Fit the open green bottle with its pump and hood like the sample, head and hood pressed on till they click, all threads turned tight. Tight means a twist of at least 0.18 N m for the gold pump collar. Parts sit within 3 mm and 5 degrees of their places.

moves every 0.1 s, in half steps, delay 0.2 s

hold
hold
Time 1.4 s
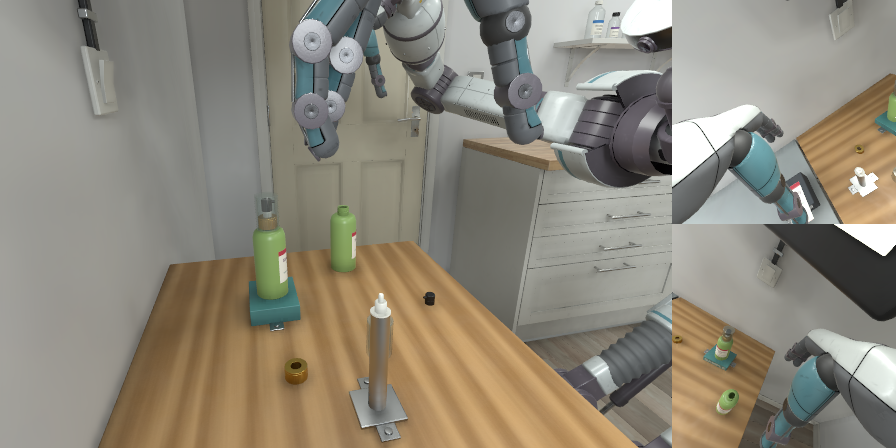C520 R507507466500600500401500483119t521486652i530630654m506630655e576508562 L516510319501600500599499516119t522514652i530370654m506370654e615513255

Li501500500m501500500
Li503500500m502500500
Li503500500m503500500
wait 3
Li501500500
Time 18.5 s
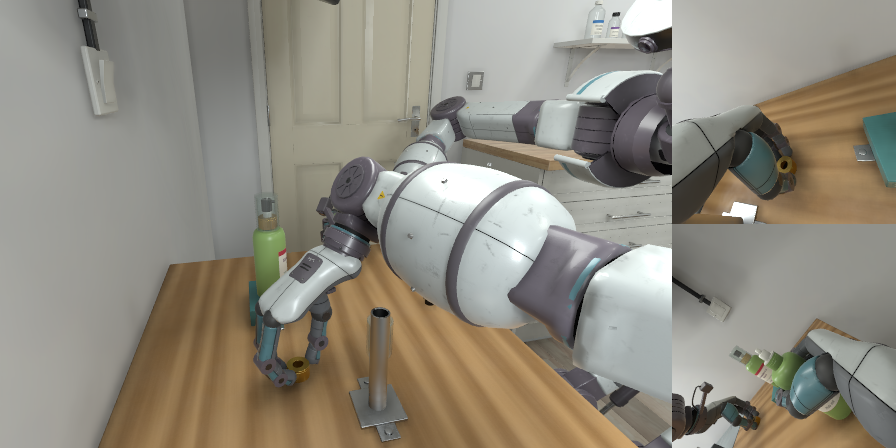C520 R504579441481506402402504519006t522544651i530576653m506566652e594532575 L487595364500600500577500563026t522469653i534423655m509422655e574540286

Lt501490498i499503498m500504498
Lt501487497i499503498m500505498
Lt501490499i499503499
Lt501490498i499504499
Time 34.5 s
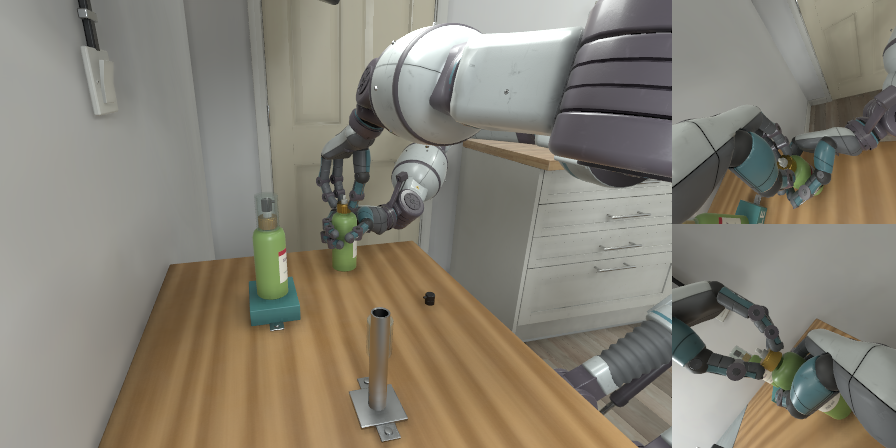C520 R504579440481506402402504519006t521544651i530575652m506566652e594531575 L505562450499600499565500424023t522464653i534422655m509421654e555504320

L498500501501570497500
L500502500501568497500t500491498i499505499m500504499
L498502501501568497500t500499500i500501500m500501500e485548535
L498500501500554500500t500501500i500499500m500499500
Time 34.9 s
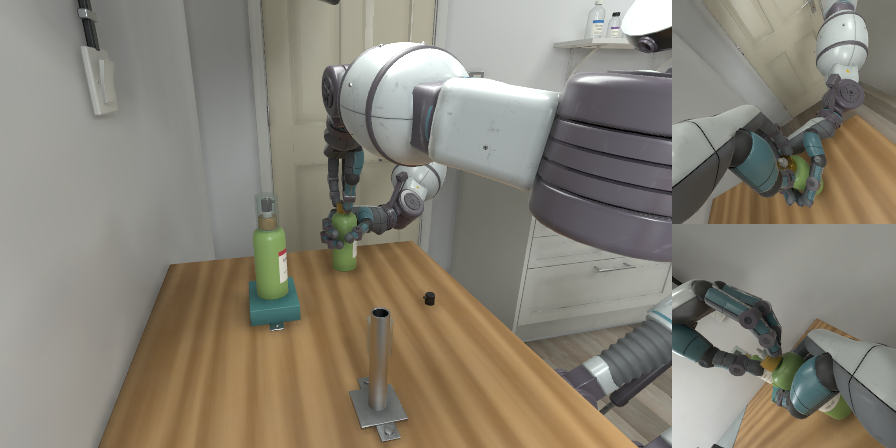C520 R504579440481506402402504519006t521544651i530575652m506566652e594531575 L505562450500600500517500402023t522464653i534422655m509421654e553516320

L501502502500528500500
L500500500i500499500m500499500
Lt500500499i500498500m500498500
Lt500504500i500495500m500495500
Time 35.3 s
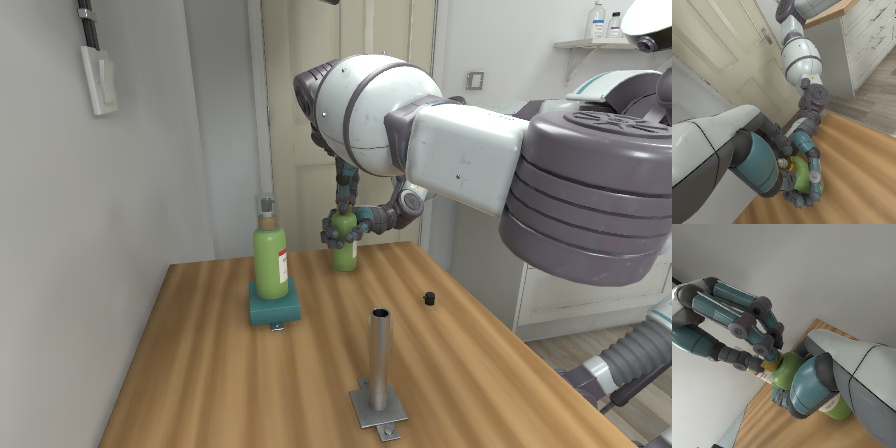C520 R504579440481506402402504519006t521544651i530575652m506566652e594531575 L505562450500600501486501401026t522467653i534421655m509420655e551524326

Lt499507500i500492500m500492500
Lm500494500
Lt499502500
L500502500498482501500
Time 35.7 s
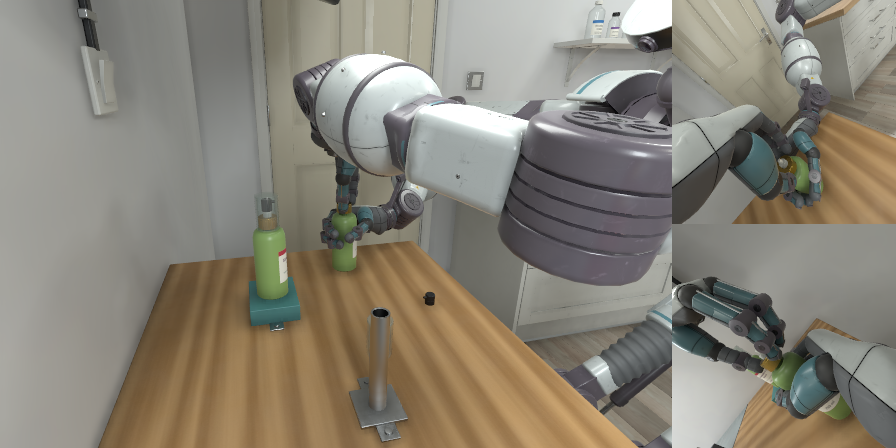C520 R504579440481506402402504519006t521544651i530575652m506566652e594531575 L505562450500600501486501401037t522471653i534414655m509414655e551524327

L500502500498456501500t500499500
L500500500500440500500e516454462
L499498498502432499500
L498498501503430501500
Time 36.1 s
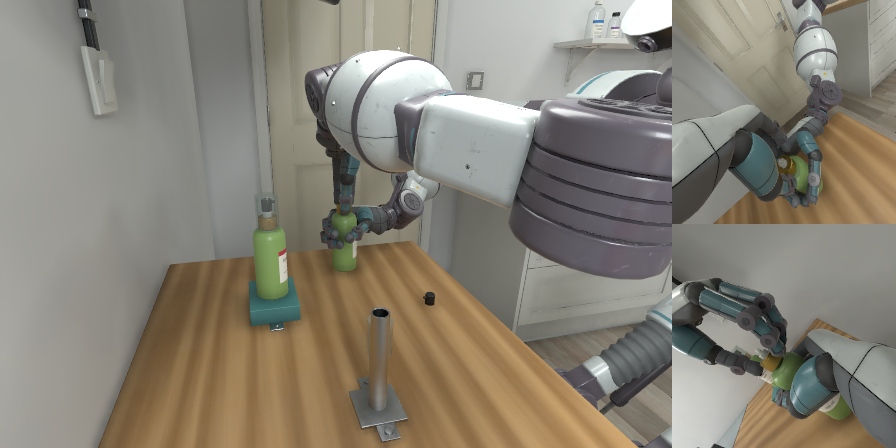C520 R504579440481506402402504519006t521544651i530575652m506566652e594531575 L505562450500600499507499400040t521472653i534412655m509412655e552521324

L498500501501430502500
L500502500501430502500e504472503
L500500500501430502500e496504509
L498502501501428502500
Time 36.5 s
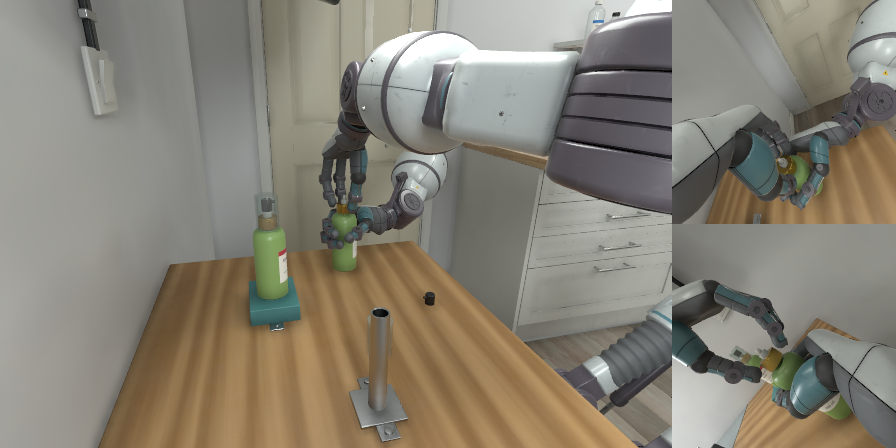C520 R504579440481506402402504519006t521544651i530575652m506566652e594532575 L505562450500600499556499417040t521472653i534412655m509412655e555509319

L498500501500420500500
L498498501500414500500e489458556
L499500503498408501500
L498500501498398501500e481464598
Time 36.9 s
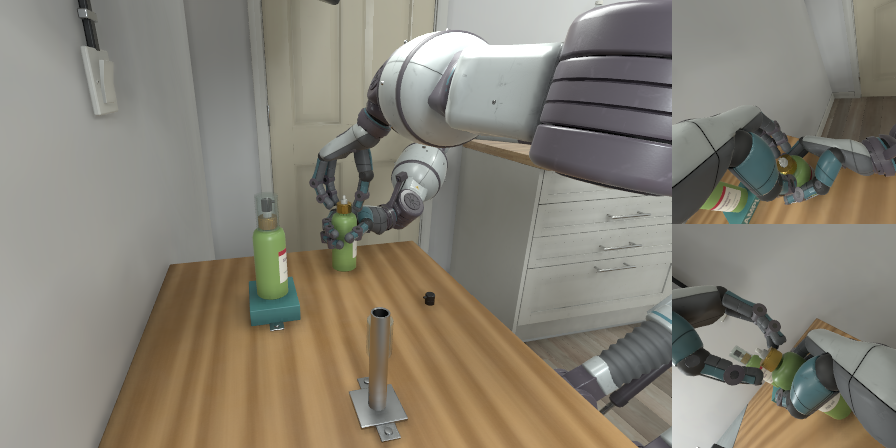C520 R504579440481506402402504519006t521544651i530575652m506566652e595532575 L505562450501600501592499460040t521472653i534412655m509412655e553507323

L498502501498390501500
L499500503496386502500e487462626
L499502503496384500500t500498500i500505500m500503500e500440633
L499498503496382500500t500495500i500507500m500505500e502460625
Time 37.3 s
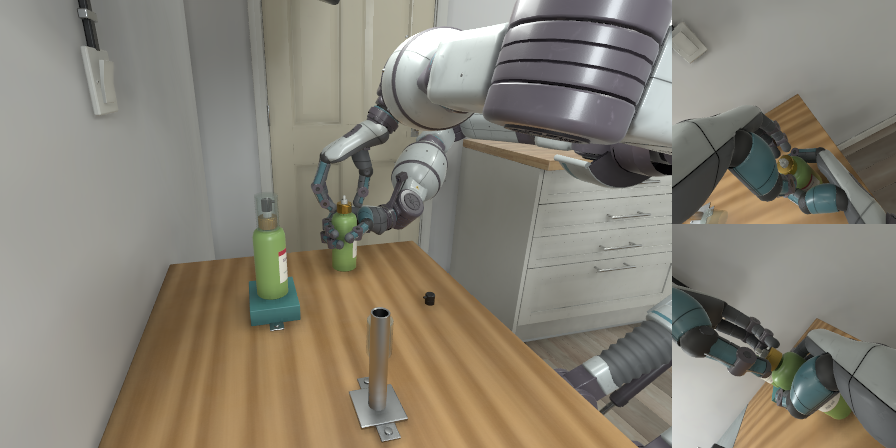C520 R504579440481506402402504519006t521544651i530575652m506566652e594532575 L505562450501600502594499535040t521472653i534412655m509412655e550501341

L500498500497390499500i500507500m500505500
L500502500497410499500t500496500i500507499m500505500e499508580
L499502498496438497500t500496500i500507499m500505500e507486560
L500498500497470499500i500502500m500505500
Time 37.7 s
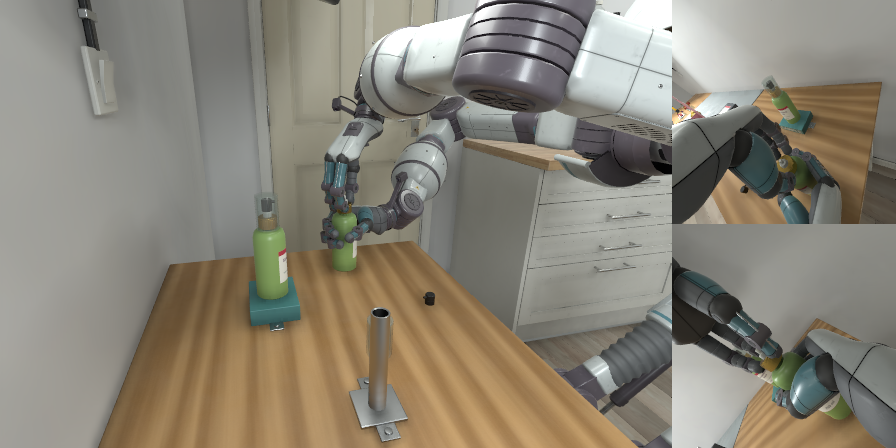C520 R504579440481505402402504519006t521544651i530575652m506566652e594531575 L505562450500600502538499593029t522468653i534419655m509417655e549495365

Lt500501500m500505500
Lm500505500
L498500501499510498500t501493499i499504499m500502499
Rt500522492i500489497 L499500503500534500500t501486497i499507498m500503498
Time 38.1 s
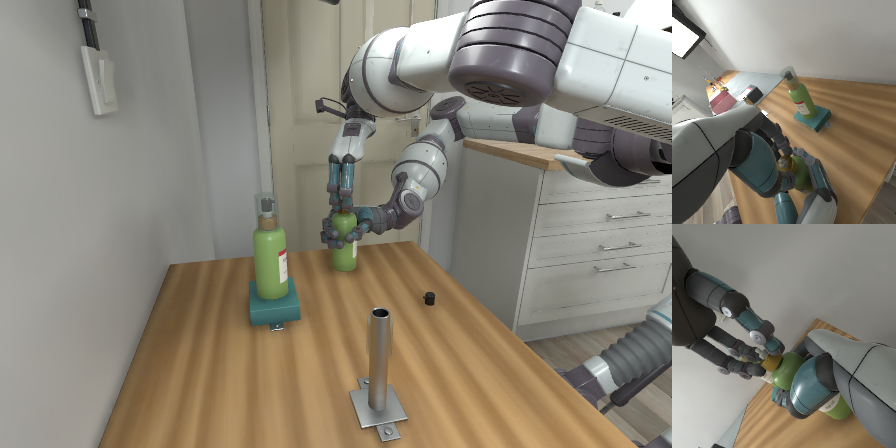C520 R504579440481506402402504519006t521544651i530575652m506566652e594531575 L505562450500600500518500598026t521468653i534421655m509422655e550493372

L498502501500564500500e506474456
L499502498500592500500t501487497i499507498m500505498e504482426
L499500498500608500500t501486497i498508498m500506498
L499500498502614499500t501484496i498509497m500507497e503514381
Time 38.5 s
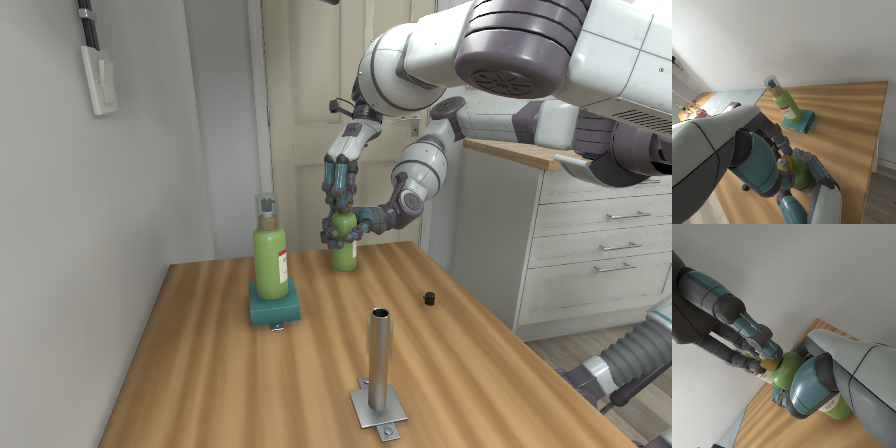C520 R504579440481506402402504519006t521545651i530576652m506566652e594531575 L505562450500600500550500586023t521465653i534422655m509422655e551491368

L501500497502616499500t502483495m500508497
L499500498503614501500e513530374
L499500498503608501500i498510497e517530382
L500500500502598499500
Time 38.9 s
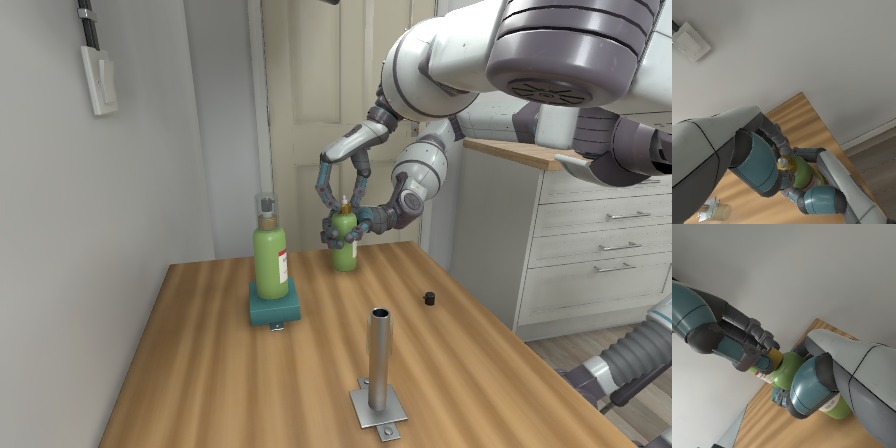C520 R504579440481506402402504519006t521545651i530576652m506566652e594531575 L505562450501600499598500519022t522465653i534422655m509422654e551492346

L500500500504590498500e514544418
L499500498504584498500
L499500498504578498500e506542452
L498500501504574498500
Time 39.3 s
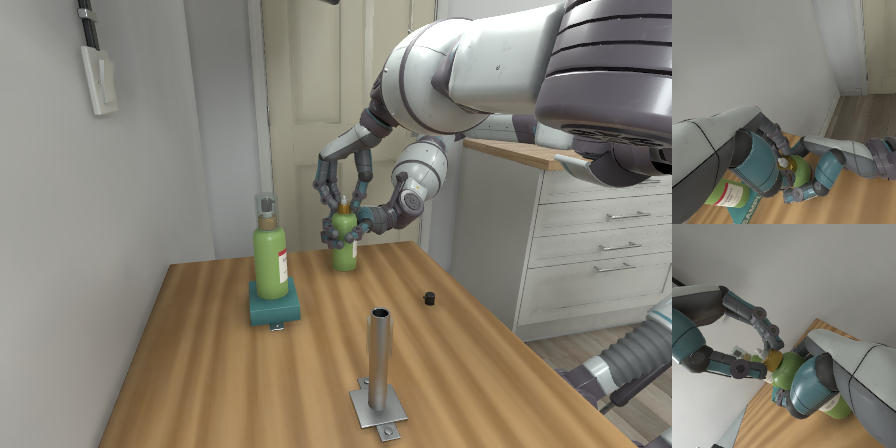C520 R504579440481506402402504519005t521545651i530575652m506566652e594531575 L505563450500600498587500450022t522464653i534422655m509422654e554499326

L498500501503572496500
L497500499501572497500
L497500499501572497500
L500500500501570497500t500488497i499508498m500506498e485556524
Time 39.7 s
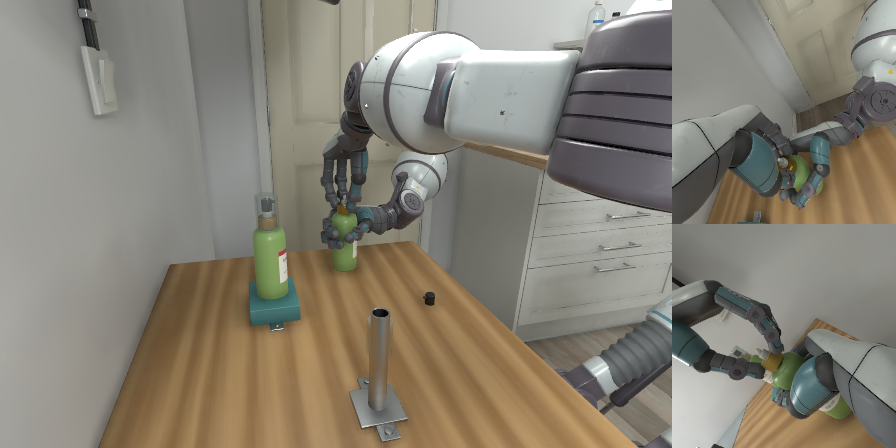C520 R504579440481506402402504519005t521545650i530575652m506566652e594532575 L505563450500600499547500412022t522465653i534422655m509422655e555509319

L500500500500568500500t500496499i500503499m500502499
L500500500500560500500t500501500i500499500m500499500
L498500501499538498500
L498500501i500499500m500499500
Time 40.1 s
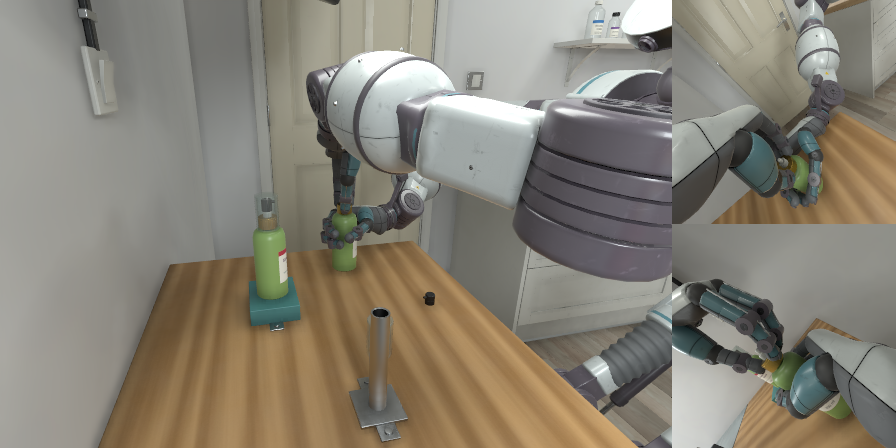C520 R504579440481506402402504519005t521545650i530575652m506566652e594531575 L505563450499600500498500400024t522466653i534422655m509422655e552521323

Lt500501500i500499500m500499500
Lt500503500i500497500m500497500
Lt500507500i500492500m500492500
Rt500521493m501494497 Lt500506500m500490499
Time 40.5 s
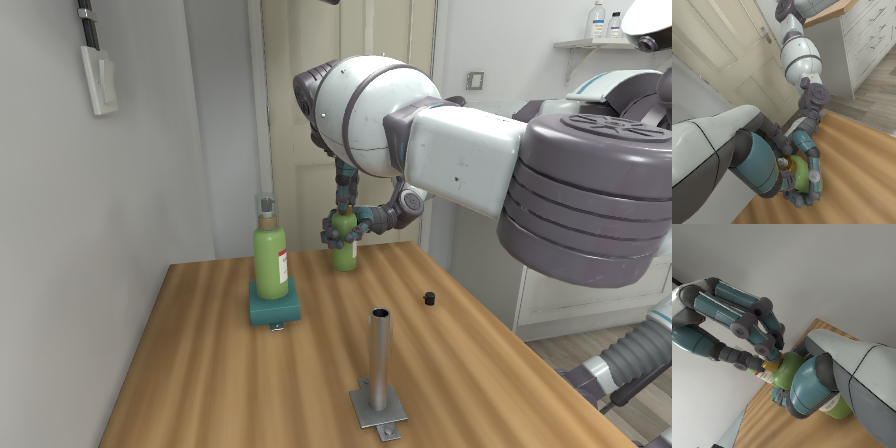C520 R504579440481506402402504519005t521545650i530576652m506566652e594531575 L505562450500600500486500401027t522467653i534420655m509420655e550524327

Lt500503500m500494500
L500502500500492500500t500499500i500499500m500499500e503490492
L500502500500468500500t500499500e509474475
L499500498500446500500
